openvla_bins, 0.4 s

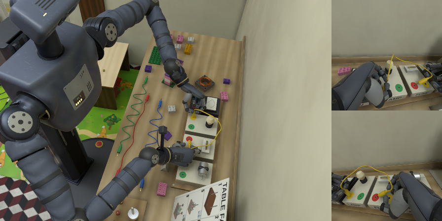R 91 140 1177, 24 -19 95, 94 28 -18, 9, tips 18 30 106, 18 64 108, 7 44 75, -10 40 66, -21 39 60. L 123 16 1256, -5 98 20, -100 -6 4, 0, tips 18 -36 106, 19 -55 108, 7 -43 64, -10 -41 58, -22 -40 52. Base. Camera 1104, 4 -58 -81

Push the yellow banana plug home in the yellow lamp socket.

128 128 128 128 128 128 25 128 128 128 128 128 128 128 128 128 128 128 128 128 128 128 127 134 137 128 128 129 0 128 130 129 127 127 129 128 127 128 127 127 128 128 128 129 128 128 128
